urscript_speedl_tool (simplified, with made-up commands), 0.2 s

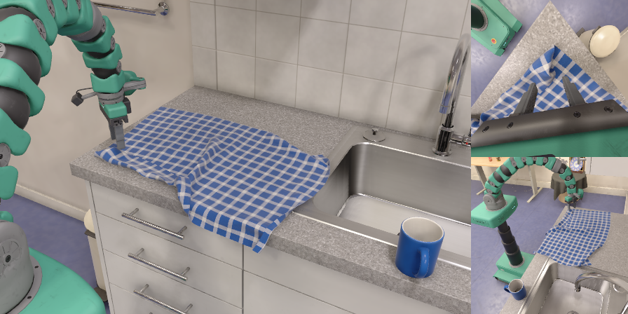R -327 659 1197, 0 100 2, -46 -1 89, 50. Camera 713, 0 51 86, 100 1 0

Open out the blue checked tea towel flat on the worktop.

speedl(in_tool([0.005, 0.007, 0.036, 0.00, 0.01, -0.60]), a=5)
rq_move(139)
